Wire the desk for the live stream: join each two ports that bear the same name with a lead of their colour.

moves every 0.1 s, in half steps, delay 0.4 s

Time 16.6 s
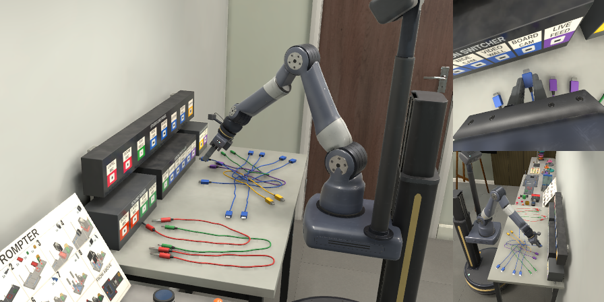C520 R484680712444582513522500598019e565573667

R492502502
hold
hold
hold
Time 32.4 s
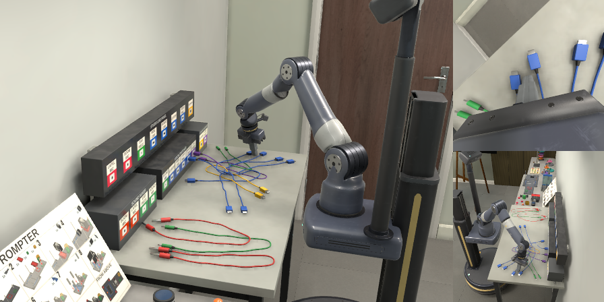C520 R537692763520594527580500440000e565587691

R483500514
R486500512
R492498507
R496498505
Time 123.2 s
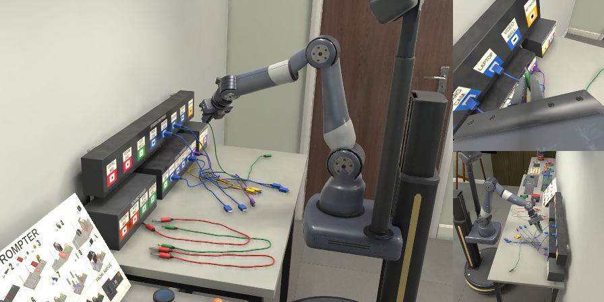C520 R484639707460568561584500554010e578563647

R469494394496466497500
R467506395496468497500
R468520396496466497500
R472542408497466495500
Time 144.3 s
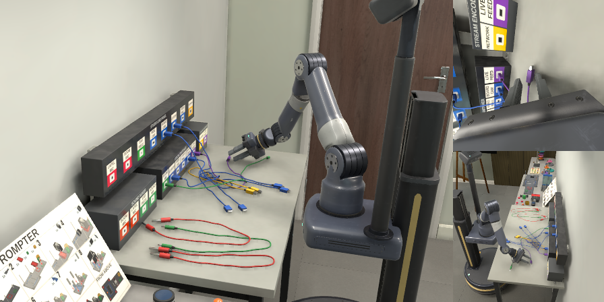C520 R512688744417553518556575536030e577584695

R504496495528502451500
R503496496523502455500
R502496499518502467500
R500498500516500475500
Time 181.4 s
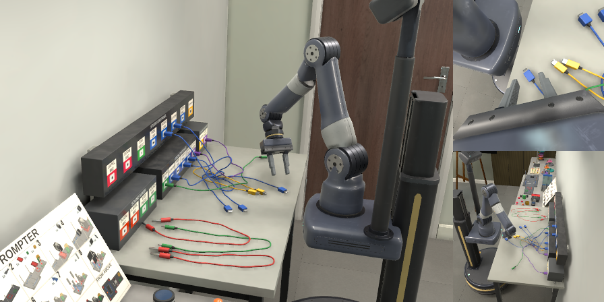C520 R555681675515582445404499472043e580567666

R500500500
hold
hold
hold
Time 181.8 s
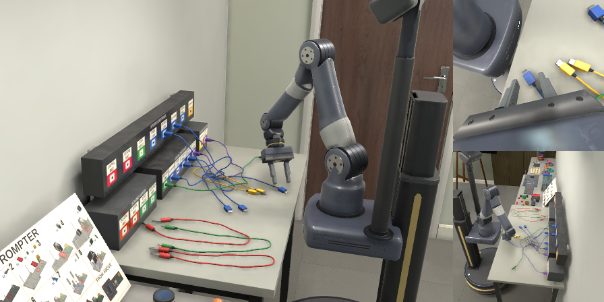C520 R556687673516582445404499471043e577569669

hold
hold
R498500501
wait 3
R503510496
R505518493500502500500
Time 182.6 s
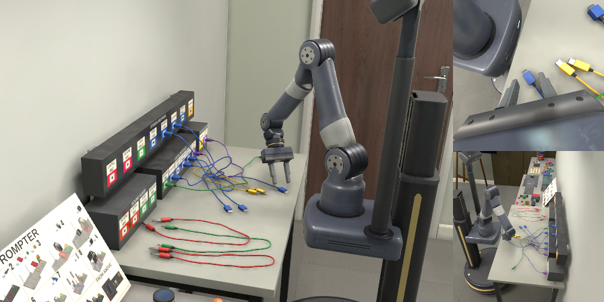C520 R556687673516582445404499471043e577569669

R507522492
R505522493
R502518495
R500510496
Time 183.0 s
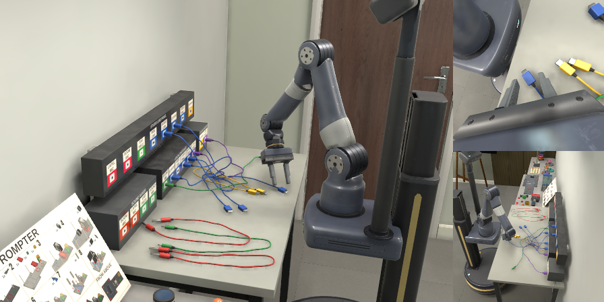C520 R556689672516582445404499472043e577569669

R501504497
hold
R502500499500500500460
R502500499500500500460
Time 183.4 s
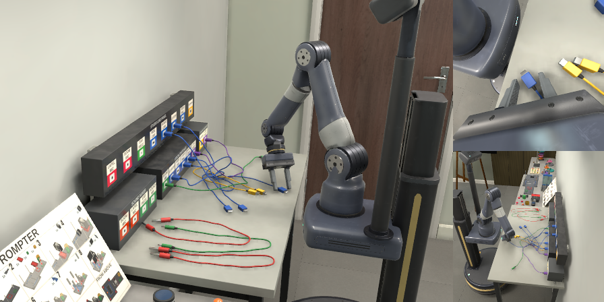C520 R557693671515582445404499472043e575571672

R502500499500500500461
hold
hold
hold
hold
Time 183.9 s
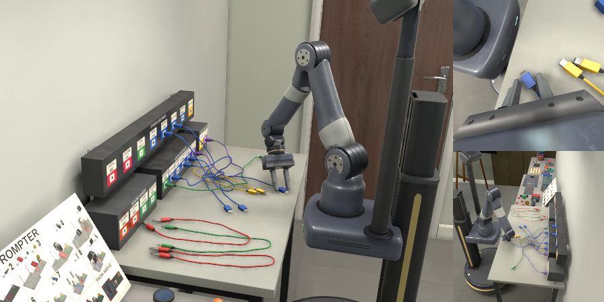C520 R557693671515582445404499472030e575571672

hold
hold
R500488500
R498470501
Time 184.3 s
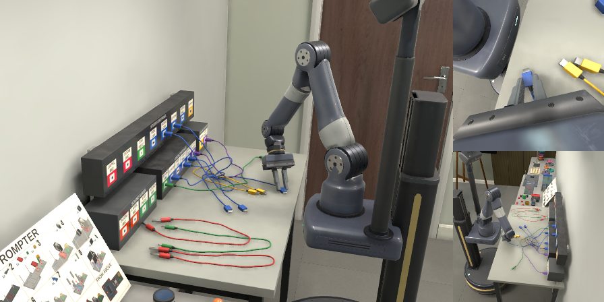C520 R557693671515582445404499472019e575571672

R496442505500502500500
R491418509499508498500
R480408522499520498500
R463408536500534500500
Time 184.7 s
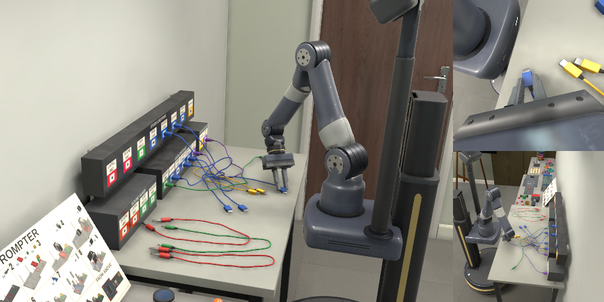C520 R557692671515582445404499472019e575570671

R447416549500550500500
R437426560497562499500
R428438569497570499500
R422448575500574500500
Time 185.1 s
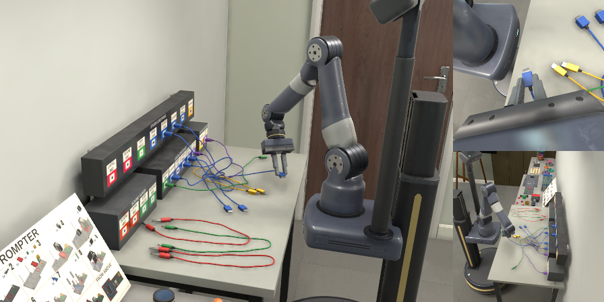C520 R555679672513582445403499477019e584565663

R418458579500574500500
R417466582501572502500
R417468582501574502500
R417470582501574502500
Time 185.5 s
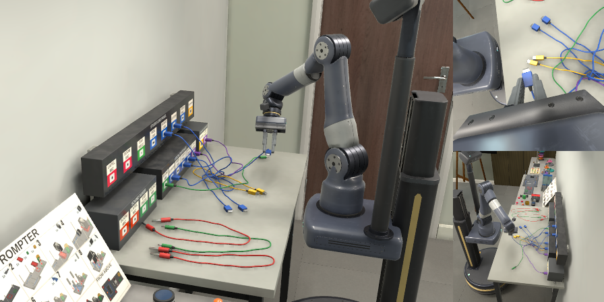C520 R541660685487582444403500523019e588564661

R414472584501574502500
R411474583502574499500
R413478578502572499500
R410482577503572501500
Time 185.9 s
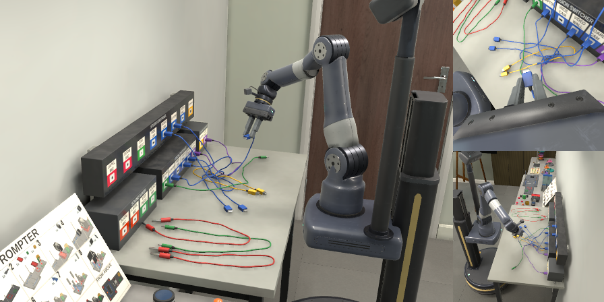C520 R523651703459582459429500571019e587564664

R405488572504566503500
R404492566503556501500
R408500557503540501500
R412508548503524501500
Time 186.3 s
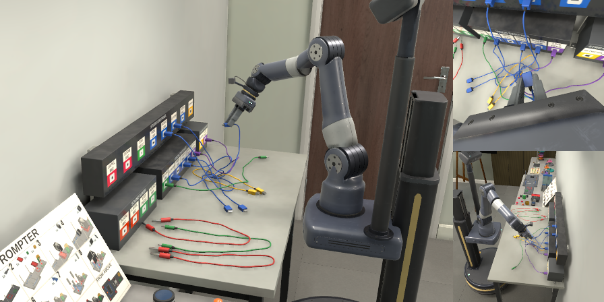C520 R504645720444582486476501597019e583566665

R425514534501510502500
R441514521
R461510512
R475506505
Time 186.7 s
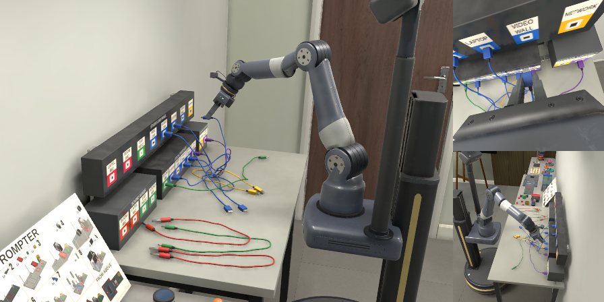C520 R483643734443582510518500598019e573571670

hold
R500500500
hold
hold
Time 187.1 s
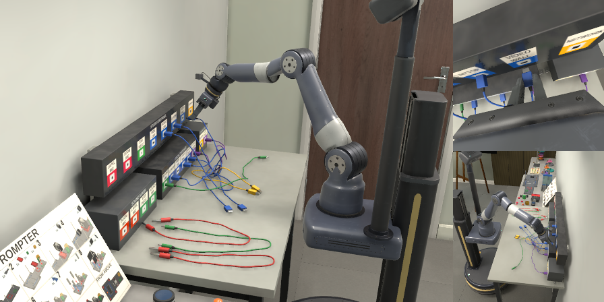C520 R469646739443581512522500598019e563578676

R502498499
hold
hold
hold
hold
R502496499
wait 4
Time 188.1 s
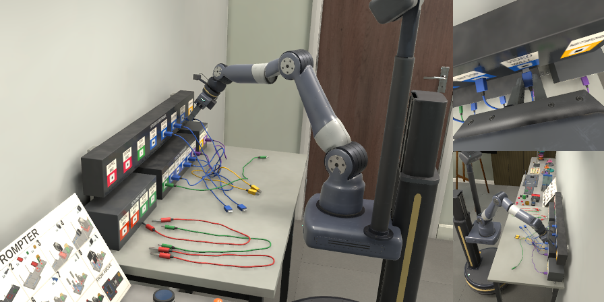C520 R468647739443581513522500598019e562579676

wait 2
R500498500502502499500
R496498500
R494498501
R490500503
R486498503
R484498504
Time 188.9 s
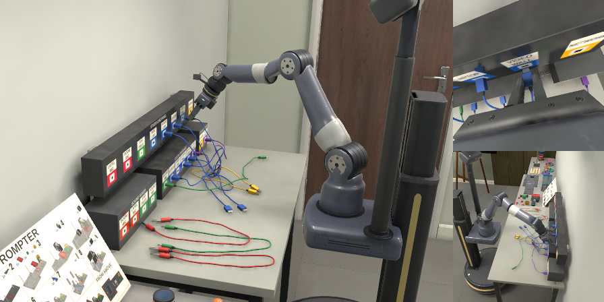C520 R468647739443581513522500597019e562579676

R481498503502500504500
R480498504503500505500
R475498505501500506500
R470498507502498508500
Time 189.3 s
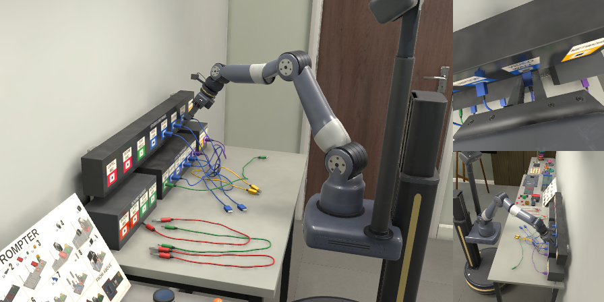C520 R466647740444582514523499597019e560580677

R468498508
hold
hold
R486498503503500505500
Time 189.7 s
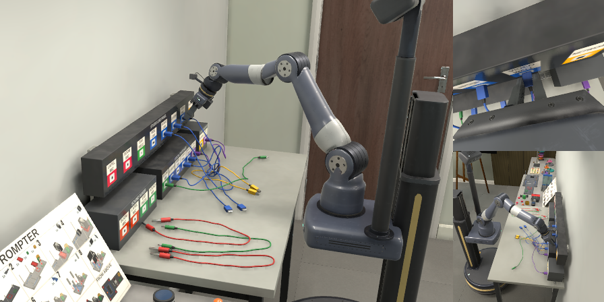C520 R464647740444582514523500597019e559582678

R502498499501500502500
R504498498
R504498498500500500500
hold
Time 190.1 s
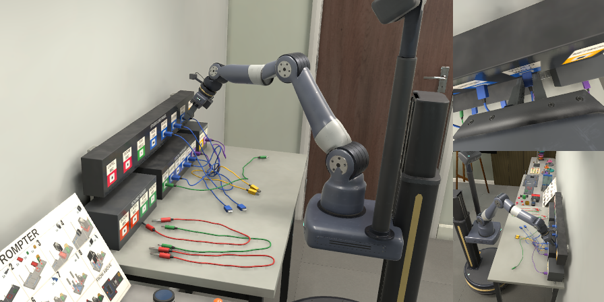C520 R464647740444582513523500597019e558582678

hold
hold
hold
R502500499500500500512
hold
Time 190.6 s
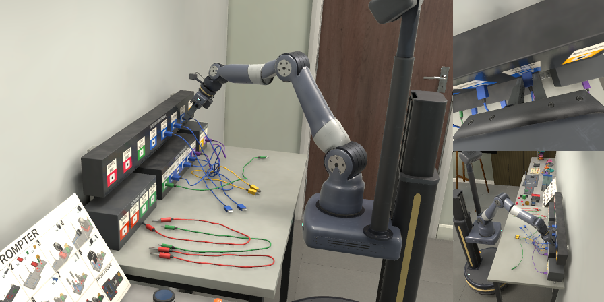C520 R464647740444582513523500597019e559581677

R504498498
hold
R502496499
R506486499
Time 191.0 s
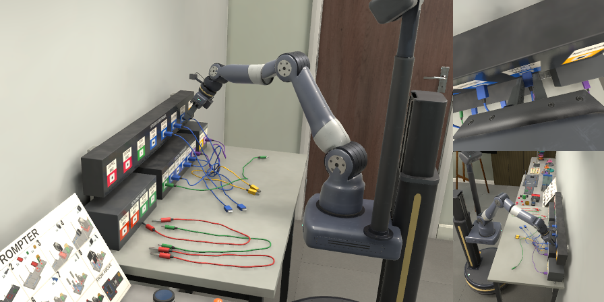C520 R464647740444581513523500597024e559581677

R512472498500500500494
R534456500500504500500
R558446502500512500500
R584454508500532500500
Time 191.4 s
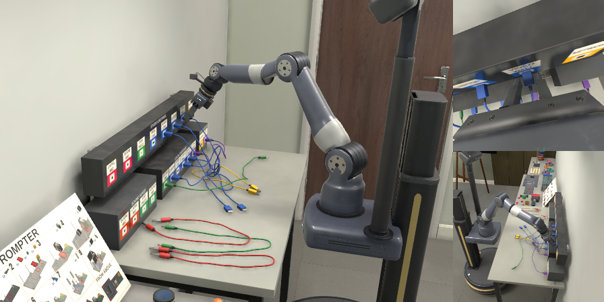C520 R465647740444582513523500597031e559581677

R599470514502550499500
R600484516502566499500
R594494517500574500500
R591500516500576500500
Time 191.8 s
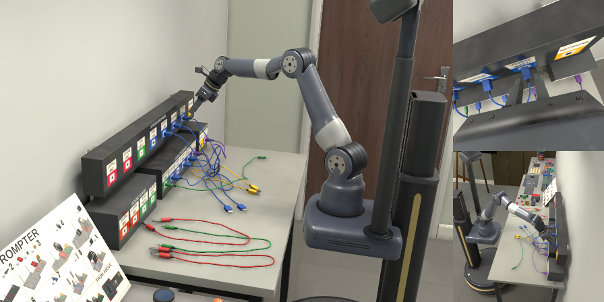C520 R472638740444582516527500596025e565576674

R588506518502574499500
R588512518501576497500
R591518516499580498500
R588530515500582500500
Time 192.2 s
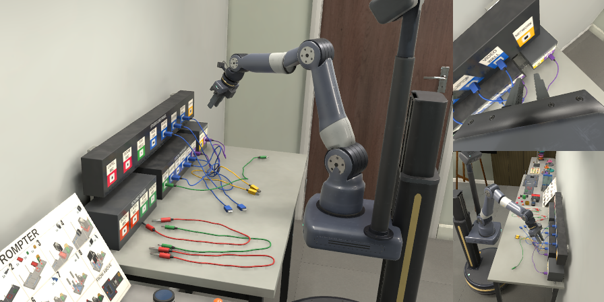C520 R493634744457581539567500574025e577567664

R587540516502582499500
R578552514502582499500
R570560512500582500500
R562570509500582500500
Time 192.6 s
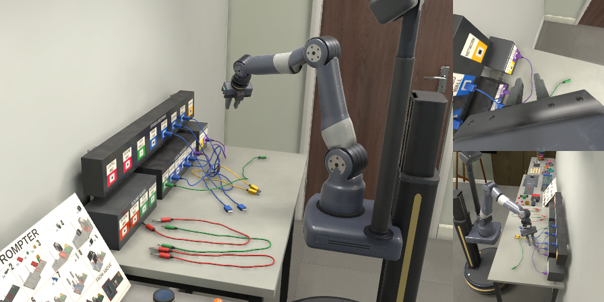C520 R512637748485582555597500526025e580565660

R554576507500580500500
R547582506500582500500
R539586504500578500500
R530592502502564499500
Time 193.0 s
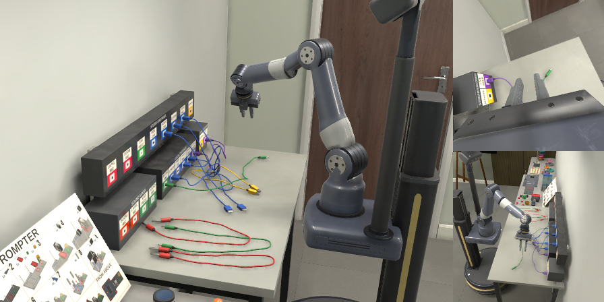C520 R529648752519582554594501465025e574569666

R524590503502548499500
R517578502500528500500
R513562502500512500500
R509540500
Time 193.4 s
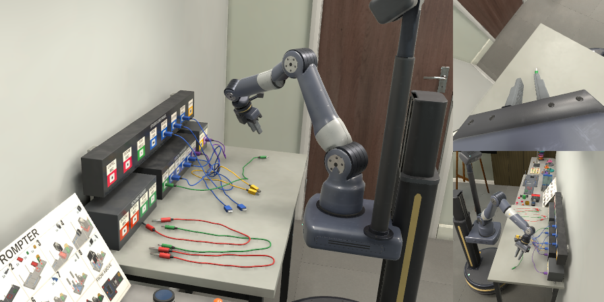C520 R539666753546582533557500418025e564580679

R504524500
R502510499
R502502499
hold
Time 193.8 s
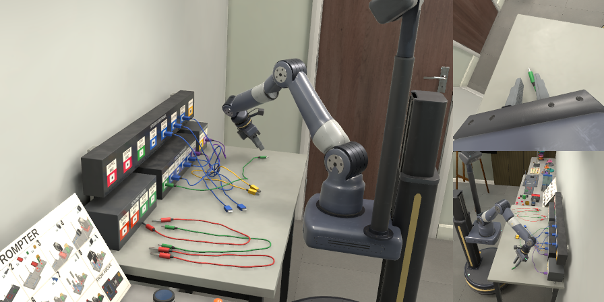C520 R543683754554582521535500407025e558589689

hold
hold
R504508498499496503500
R507518496499490503500
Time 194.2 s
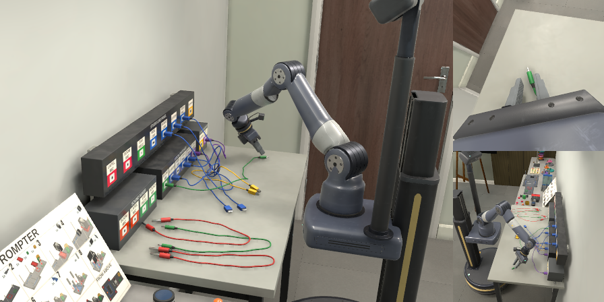C520 R544687754554582521536501407025e558591690

R510524497498490501500
R507522501
R507518501
R505510502
hold
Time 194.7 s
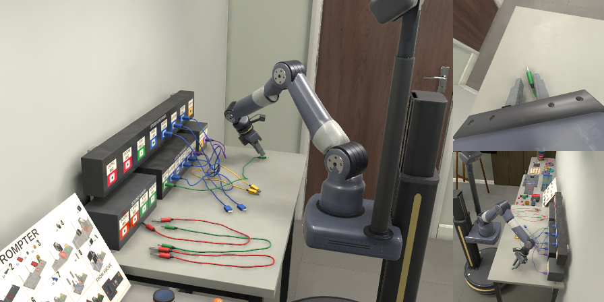C520 R544688754552582522538501407025e558590689

hold
R502500499500500500475
hold
hold
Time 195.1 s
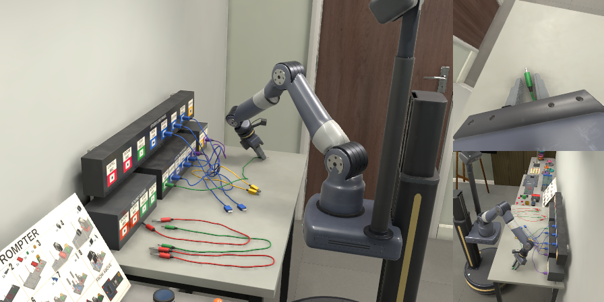C520 R545693754552583523541500409025e558592691

hold
hold
hold
hold
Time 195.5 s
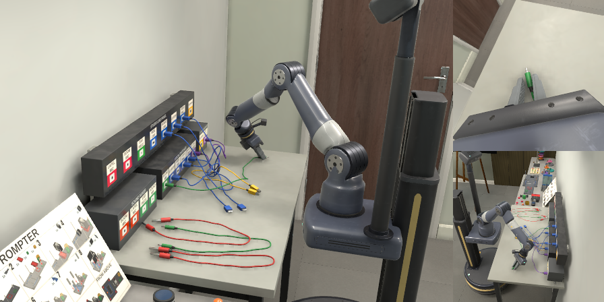C520 R545693755551583523541500409014e558592691

hold
R501488497499500503500
R501470493498500505500
R499444482498498508500
R496426468496496509500
R490420448494492510500
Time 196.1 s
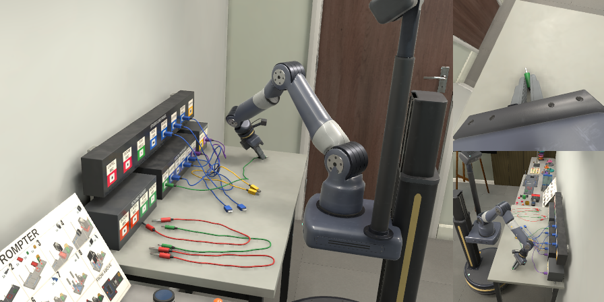C520 R545693754551583523541500409010e558592691

R484422433494486510500
R482428421496476509500
R481436415495470507500
R478446410494462506500
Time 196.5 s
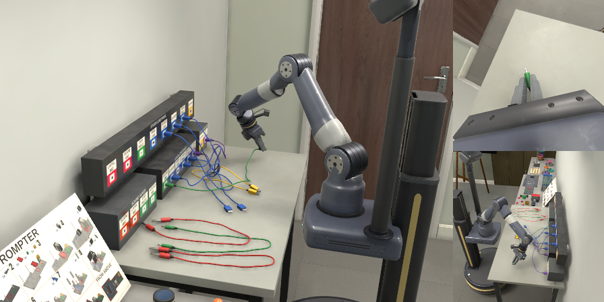C520 R545680749546586522543500410010e563584685

R476454406494456506500
R475460404496452505500
R472464403495450503500
R470470400495448503500
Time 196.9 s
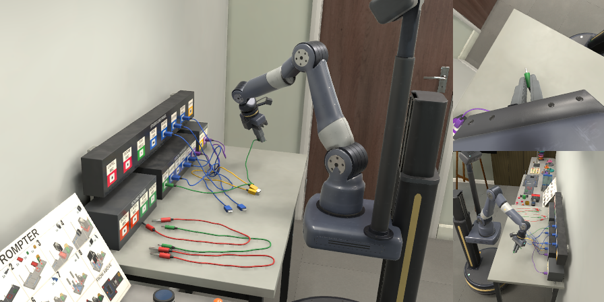C520 R541667734536589526557501418010e572571669

R469476401496450502500
R467480397496450500500
R465484398496450500500
R463490399498448501500
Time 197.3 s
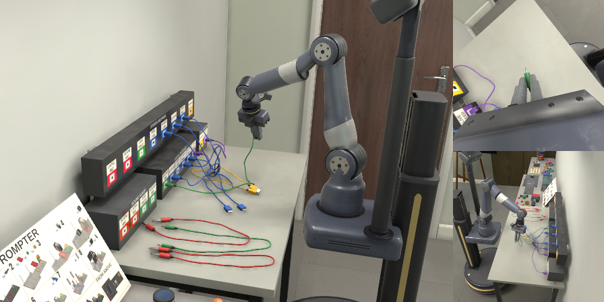C520 R535657710521591535585500448010e583563652

R462494398498448501500
R459498397500448500500
R458500398500448500500
R454504400500448500500
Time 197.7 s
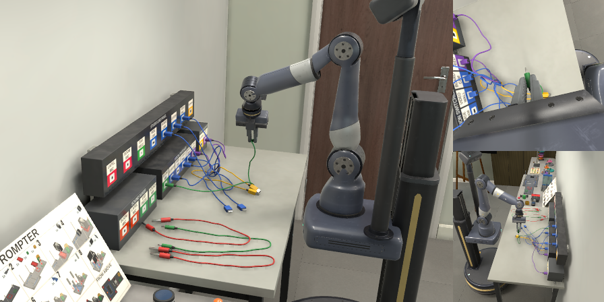C520 R528653688506592539599500484010e594560642

R450508400503446501500
R443514401504446503500
R439520406504446503500
R432526409504444503500
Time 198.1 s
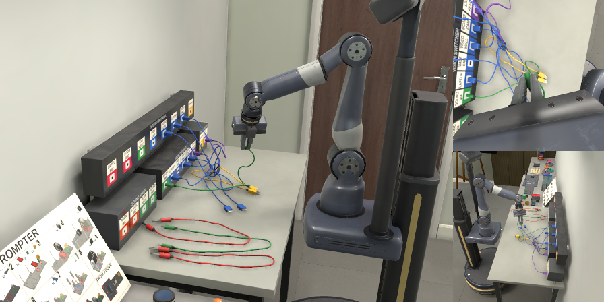C520 R520652665491592539597500523010e600559638

R429532416505446504500
R423540426504446507500
R418546433505446509500
R414550442503450510500
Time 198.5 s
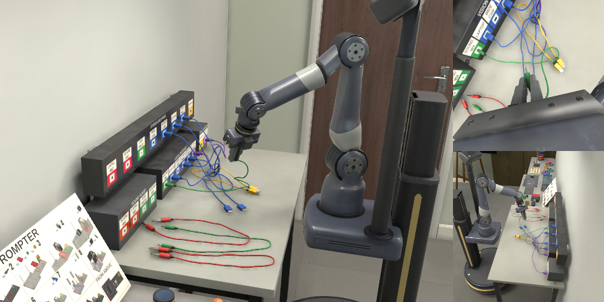C520 R508656643474590535580499560010e596560637

R409552450503454510500
R402552467504462511500
R401552481502472512500
R405548497502482512500
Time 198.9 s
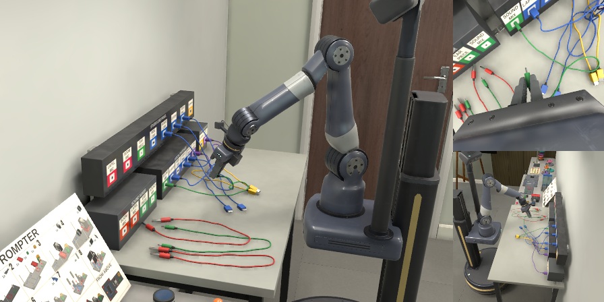C520 R492664626458587525550499587010e583562632

R408544507502488512500
R425534514502494512500
R441524514501500511500
R459516513502502508500
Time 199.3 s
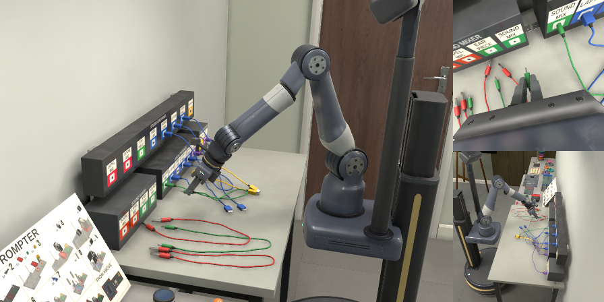C520 R474674620447583516528500596010e566568627

R474510510501500506500
R488502507
hold
hold
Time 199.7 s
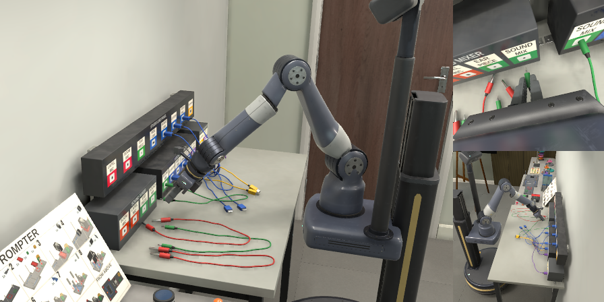C520 R456682621439578514523500597010e552576626

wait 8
R499498503
R496498505499500498500
R491498505
R491498505
R489498504
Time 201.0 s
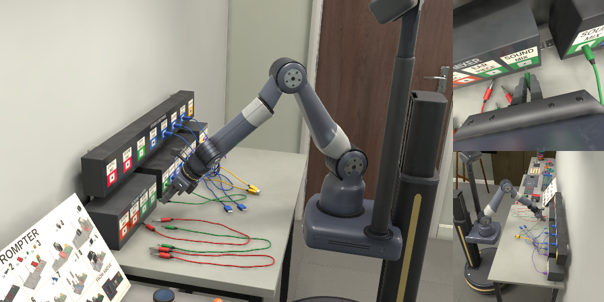C520 R454683622438577514522500597010e549579626

R485498506
R483500507
R483500507501500502500
R483500507502502504500
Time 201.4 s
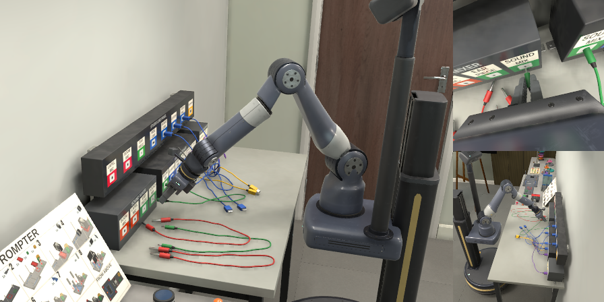C520 R452683622438577514522500597010e548579626

R481498506
R474498507501500506500
R469498510
R468498508
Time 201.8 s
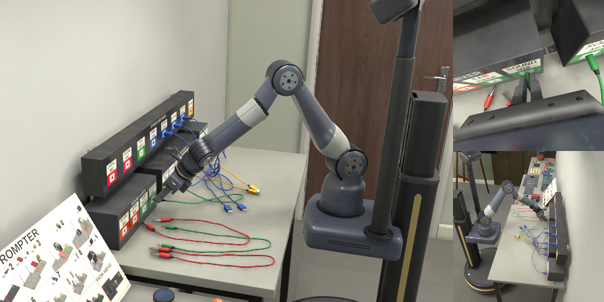C520 R448683623438577514522500597010e546581627

hold
hold
R487498505500500504500
R501498502501500502500
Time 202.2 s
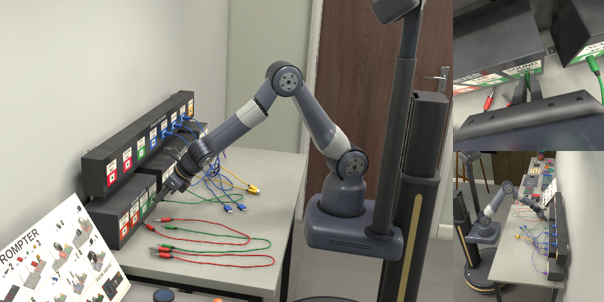C520 R448683623438577515523500597010e545582626

R505498502500500500500
hold
hold
hold
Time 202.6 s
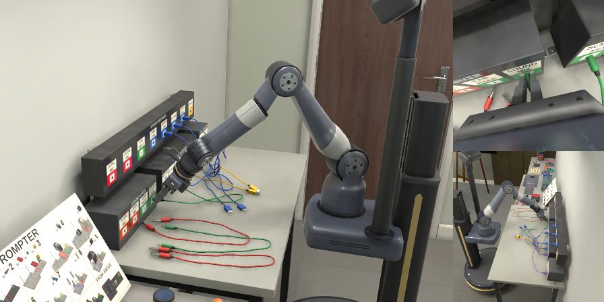C520 R448683623438577515523500597010e546581626

hold
R504498503500500500513
hold
hold
